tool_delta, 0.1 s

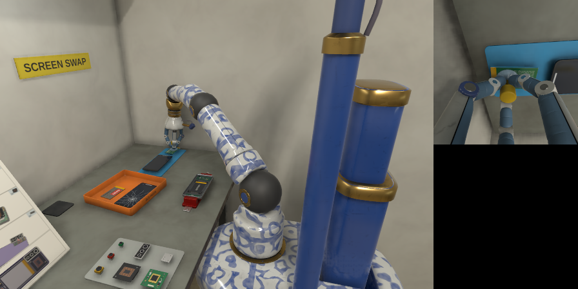R -210 469 1148, -9 99 5, -76 -4 -65, 6, tips 0 -8 146, 10 7 146, -10 7 146. Base. Camera 505, -1 38 93, 100 1 0

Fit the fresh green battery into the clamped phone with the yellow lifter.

R506504478502495501494t500511494i484493491m519491488
